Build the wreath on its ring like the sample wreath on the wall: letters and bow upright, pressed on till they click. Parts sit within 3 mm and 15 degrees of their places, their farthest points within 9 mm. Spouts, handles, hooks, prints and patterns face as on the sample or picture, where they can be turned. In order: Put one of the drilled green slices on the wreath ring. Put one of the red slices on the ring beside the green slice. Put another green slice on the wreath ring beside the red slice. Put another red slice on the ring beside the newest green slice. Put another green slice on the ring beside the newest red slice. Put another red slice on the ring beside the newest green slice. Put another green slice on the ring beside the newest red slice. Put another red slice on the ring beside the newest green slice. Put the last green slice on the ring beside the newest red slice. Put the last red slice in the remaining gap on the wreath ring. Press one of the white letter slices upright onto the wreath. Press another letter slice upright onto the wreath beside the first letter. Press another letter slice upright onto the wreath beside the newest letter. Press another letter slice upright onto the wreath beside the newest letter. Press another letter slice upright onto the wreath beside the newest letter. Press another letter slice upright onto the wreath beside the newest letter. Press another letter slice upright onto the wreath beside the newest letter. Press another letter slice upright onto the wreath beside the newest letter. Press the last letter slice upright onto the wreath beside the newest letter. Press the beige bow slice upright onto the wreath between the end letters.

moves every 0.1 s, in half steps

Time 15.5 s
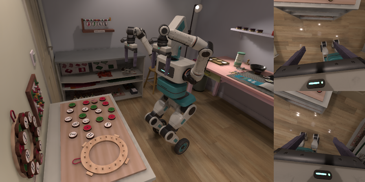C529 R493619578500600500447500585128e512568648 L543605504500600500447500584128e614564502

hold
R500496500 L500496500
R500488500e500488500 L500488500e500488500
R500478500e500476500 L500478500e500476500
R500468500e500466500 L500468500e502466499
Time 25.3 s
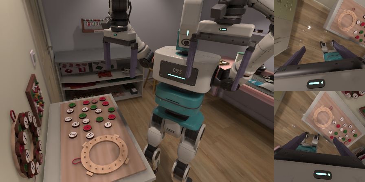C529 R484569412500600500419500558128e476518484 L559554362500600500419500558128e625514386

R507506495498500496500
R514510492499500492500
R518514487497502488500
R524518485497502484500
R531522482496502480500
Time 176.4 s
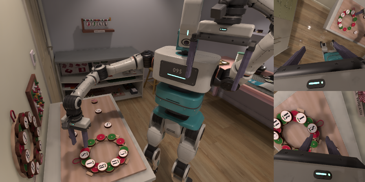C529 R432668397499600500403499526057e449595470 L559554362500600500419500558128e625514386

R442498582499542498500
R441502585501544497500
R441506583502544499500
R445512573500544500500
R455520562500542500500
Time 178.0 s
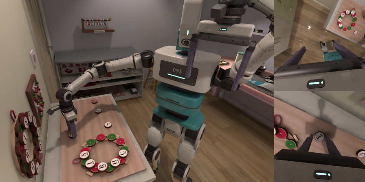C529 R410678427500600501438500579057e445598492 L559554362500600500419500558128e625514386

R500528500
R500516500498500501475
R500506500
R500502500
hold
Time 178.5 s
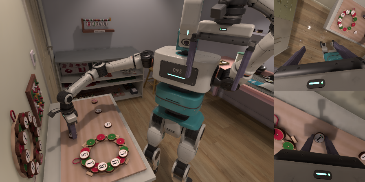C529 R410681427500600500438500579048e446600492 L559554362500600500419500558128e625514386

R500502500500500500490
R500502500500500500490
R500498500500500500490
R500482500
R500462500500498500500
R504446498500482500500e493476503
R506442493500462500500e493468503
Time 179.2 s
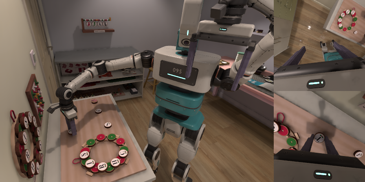C529 R411673427500600500431500572048e445597493 L559554362500600500419500558128e625514386

R511456491502448499500e497480497
R514474487502440499500e499492494
R517488484500436500500e500494496
R519494483500436500500
R519498483500436500500
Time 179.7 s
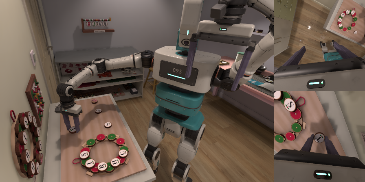C529 R414667423500600500404500529048e444593492 L559554362500600500419500558128e625514386

R519500483500436500500
R521500482500436500500
R519500483500436500500
R519500483500436500500
R519500483500436500500
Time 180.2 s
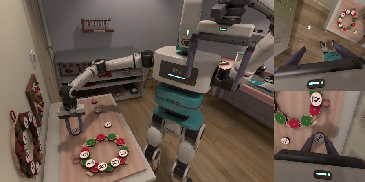C529 R420667418500600500407500463048e445594489 L559554362500600500419500558128e625514386

R520500485500436500500
R520500485500436500500
R519500483500436500500e500492491
R519500483500436500500
R519500483499436498500
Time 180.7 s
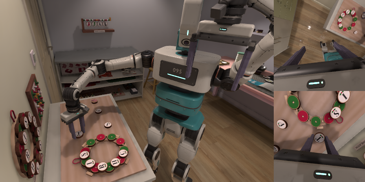C529 R425667414500600500445500416048e445593486 L559554362500600500419500558128e625514386

R519500483500436500500
R519500483500438500500
R519500483500436500500
R519500483500436500500
R519500483500436500500
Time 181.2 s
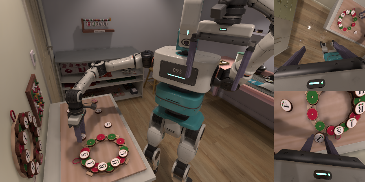C529 R430667409500600500503500400048e445594483 L559554362500600500419500558128e625514386

R520500485500436500500
R521500484500436500500e501494488
R521500482500436500500e502492484
R519502483499436498500
R515506485499436498500
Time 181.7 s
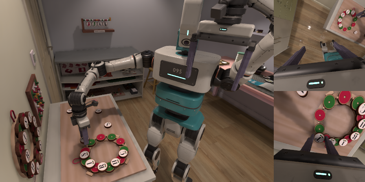C529 R436668405500600500560500420048e446593479 L559554362500600500419500558128e625514386

R514510487500438500500
R509512491500448500500
R506516493498458501500
R505518496498474501500
R504518498500488500500
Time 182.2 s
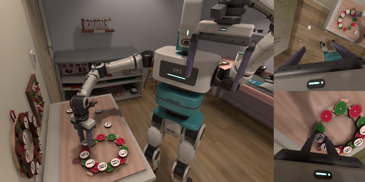C529 R438672403500600500586500448048e447595477 L559554362500600500419500558128e625514386

R502514499
R500510500500498500500
hold
hold
hold
R500506500
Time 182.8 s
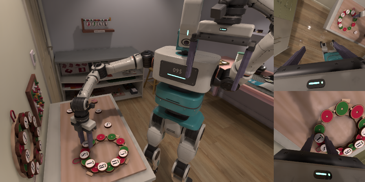C529 R438674403500600500586500450048e447596477 L559554362500600500419500558128e625514386

R500512500
R500516500
R499516503
R500518504
R501522506
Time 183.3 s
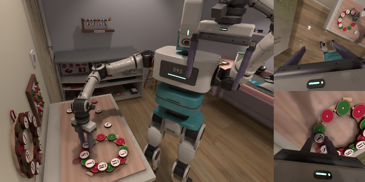C529 R438676403500600499586500450048e447597476 L559554362500600500419500558128e625514386

R501524506
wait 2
R502514504
R501504502504500498510
R500502500502500499509
hold
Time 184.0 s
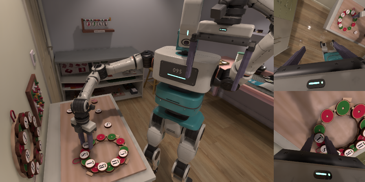C529 R438676403500600500586500450049e447597476 L559555362500600500419500558128e625514386

hold
R500498500
R500482500
R499464503500502500500e494478507
R499462518500508500500
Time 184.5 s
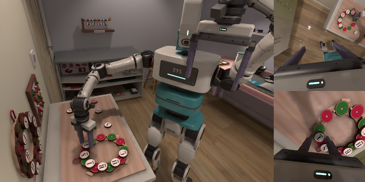C529 R438672403500600500586500449058e447595477 L559554362500600500419500558128e625514386

R501470537500516500500
R500482564502524499500
R497490582502528499500
R498496595499528498500
R500498603499530498500
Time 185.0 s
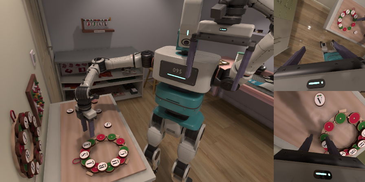C529 R438667418499600500575500434057e444592496 L559555362500600500419500558128e625514386

R499500606502530499500
R499500606502528499500
R498500604502528499500
R497500606502530499500
R497500606500530500500
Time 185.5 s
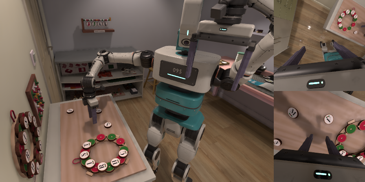C529 R437667450499600500551500414057e449587523 L559554362500600500419500558128e625514386

R499502606499528498500
R498504604501528497500
R497506602502530499500
R499512592502530499500
R500518579500528500500e539482548
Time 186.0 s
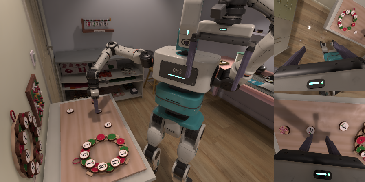C529 R437669477500600500525500403057e461578545 L559554362500600500419500558128e625514386

R498526560500524500500e529490531
R498528540500518500500
R500526524502510499500
R499520512502506499500
R500512504
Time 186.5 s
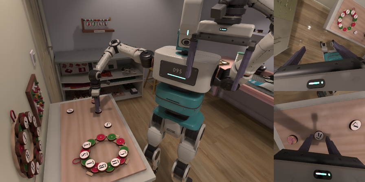C529 R436675488500600500510500401057e465576549 L559554362500600500419500558128e625513386

R501504502500500500500
hold
R500500500
R499502498
R499518498
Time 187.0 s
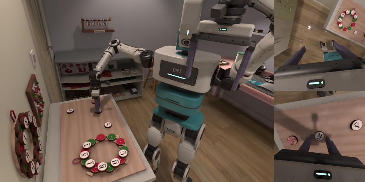C529 R436676488500600500510500401057e465576549 L559554362500600500419500558128e625513386

R500532500
R500528500
R500516500500500500475
hold
R500502500
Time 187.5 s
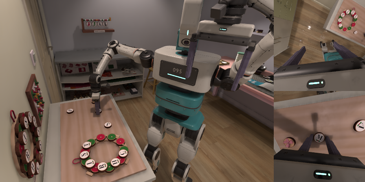C529 R436682488500600500510500401049e463577547 L559554362500600500419500558128e625513386

hold
R500500500500500500490
R500500500500500500490
R500498500501500502490
R500482500
R501464497500504500500
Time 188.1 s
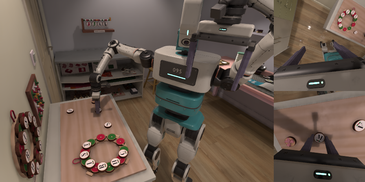C529 R436679488499600500510500401049e464577548 L559555362500600500419500558128e625513386

R501448488499518498500
R503442477500536500500
R506454458500552500500
R508474444500562500500
R509488437500564500500
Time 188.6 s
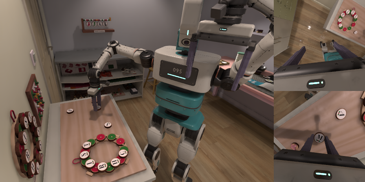C529 R438668478500600500468500405049e462577546 L559555362500600500419500558128e625513386

R509494432500564500500
R509498431500564500500
R508500429500564500500
R510500430498566501500
R510500430498566501500
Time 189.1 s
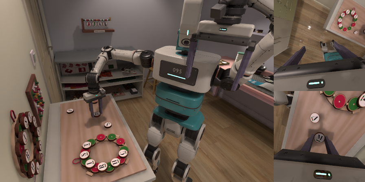C529 R440667459500600500419500441049e453584533 L559555362500600500419500558128e625513386

R510500430500564500500
R509500431500564500500e474516437
R509500431498566501500
R510500430498566501500
R511502432499564498500
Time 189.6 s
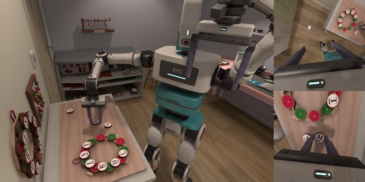C529 R443667439500600500400500498049e446589515 L559554362500600500419500558128e625513386

R509502432500564500500
R510500430500566500500
R510502430498566501500
R508506439498564501500e497508440
R506510449498562501500
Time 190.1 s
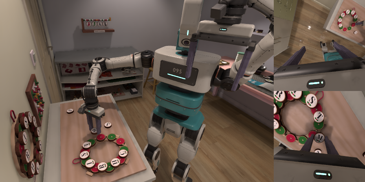C529 R446668422500600500417500556049e444593497 L559555362500600500419500558128e625514386

R504512461498554501500
R505516472500542500500
R503516483500526500500
R501516493498512501500
R499514498498504501500
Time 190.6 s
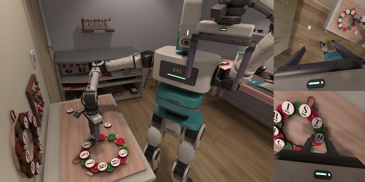C529 R446672416500600500436500576049e445596491 L559555362500600500419500558128e625514386

R500510500500502500500
R500506500
hold
hold
hold
R500504500
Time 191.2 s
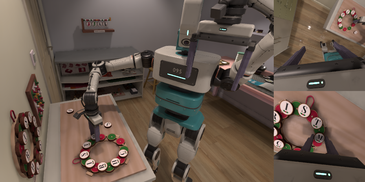C529 R446674416500600500436500577049e445596490 L559554362500600500419500558128e625514386

R503510501
R503514503
R502516504
R502518504
R502522505
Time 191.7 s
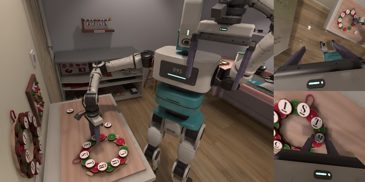C529 R447676416499600499436500577049e445597491 L559554362500600500419500558128e625514386

R502522505
hold
R502522505503500497500
hold
hold
R502512504
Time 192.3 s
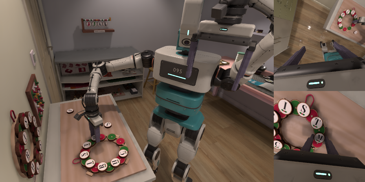C529 R447676416499600499436500577049e445598491 L559554362500600500419500558128e625514386

R500504500502500499510
R500502500502500499508
hold
hold
R500496500
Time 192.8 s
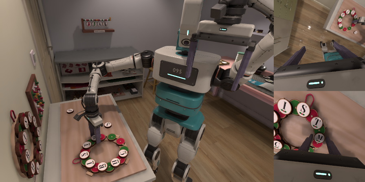C529 R447676416500600500436500577056e445598490 L559554362500600500419500558128e625514386

R500480500
R501466502500498500500
R505464515500490500500
R513470534500480500500
R520480555500470500500e496478550
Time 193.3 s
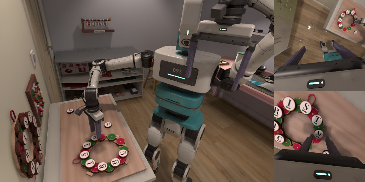C529 R447670418500600500432500574057e445595495 L559555362500600500419500558128e625514386

R525490572500466500500
R531498585502464499500
R533504588502464499500
R530512583501464497500
R526520569501466497500
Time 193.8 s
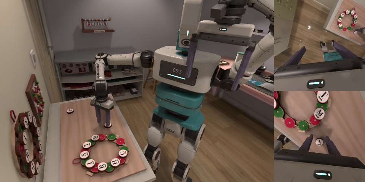C529 R456669441500600500411500545057e446590515 L559554362500600500419500558128e625514386

R519526553502472499500
R514528536500478500500
R507526521500486500500
R503520512502492499500
R502512504
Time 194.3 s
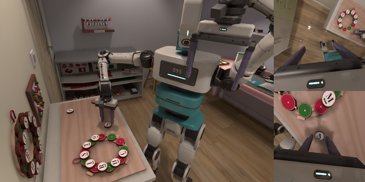C529 R459675451500600500404500527057e449589523 L559554362500600500419500558128e625514386

R500504500500500500500
hold
hold
R500518500
R500534500
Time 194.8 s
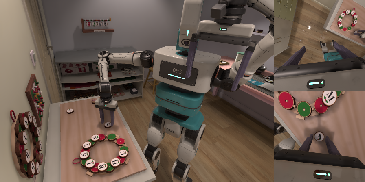C529 R459678451500600500404500527057e449590522 L559554362500600500419500558128e625514386

R500530500
R500516500500500500476
hold
hold
hold
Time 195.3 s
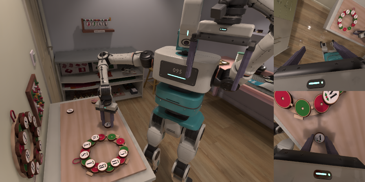C529 R459681451500600500404500527048e448591521 L559554362500600500419500558128e625514386

R500500500500500500490
R500500500500500500490
R500498500500500500490
R500482500
R500462496500504500500
R501448482500518500500
R503442462500534500500
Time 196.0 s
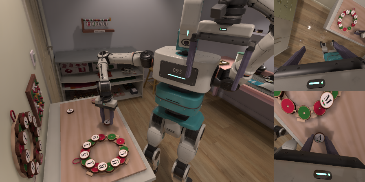C529 R459673448500600500407500536048e448590521 L559554362500600500419500558128e625514386

R505456437500548500500e483502442
R505476417500556500500
R505494412500560500500
R506504421500558500500
R506512438498550501500
